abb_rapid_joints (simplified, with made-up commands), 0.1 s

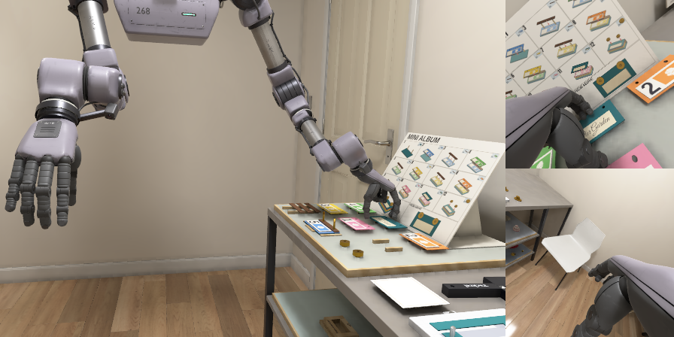R joints 21 -12 73 -14 -58 4, 607 -172 992, 0 0 -100, 100 0 0, 96, tips 15 -12 123, 26 105 124, 5 106 125, -16 106 122, -40 102 103. L joints -21 30 76 -11 -59 105, 234 604 855, 0 1 -100, -2 -100 -1, 68, tips 15 -5 125, 24 -88 126, 5 -88 125, -11 -40 66, -27 -37 59. Torso joints 749. Base. Camera 1258 -31 1154, -96 23 -15, 23 97 3
T_ROB_R: MoveAbsJ [21.1,-12.3,73.3,-14.0,-57.7,4.2], v10, fine, tool0;
T_ROB_R: g_MoveTo 96.0;
T_ROB_R: Set_thumb [15.0,-12.0,123.1];
T_ROB_R: Set_index [25.9,105.4,124.4];
T_ROB_R: Set_middle [5.0,106.3,125.3];
T_ROB_R: Set_ring [-16.1,106.2,121.7];
T_ROB_R: Set_little [-39.7,102.0,103.2];
T_ROB_L: MoveAbsJ [-21.2,30.3,75.5,-10.7,-58.6,105.4], v10, fine, tool0;
T_ROB_L: g_MoveTo 68.0;
T_ROB_L: Set_thumb [15.0,-5.1,124.7];
T_ROB_L: Set_index [24.2,-88.0,125.6];
T_ROB_L: Set_middle [5.0,-88.2,125.5];
T_ROB_L: Set_ring [-11.3,-40.1,65.8];
T_ROB_L: Set_little [-27.0,-37.4,59.3];
Set_torso [748.6];
Set_base [0.0,0.0,0.0];

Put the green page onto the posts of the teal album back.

T_ROB_L: MoveAbsJ [-20.6,31.4,73.4,-9.6,-56.8,105.3], v100, fine, tool0;
T_ROB_L: Set_thumb [15.1,-5.1,124.7];
T_ROB_L: Set_index [24.2,-88.2,125.6];
T_ROB_L: Set_middle [5.0,-88.4,125.5];
T_ROB_L: Set_ring [-11.5,-39.9,65.5];
T_ROB_L: Set_little [-27.3,-37.3,58.9];
Set_base [0.1,-0.1,0.0];
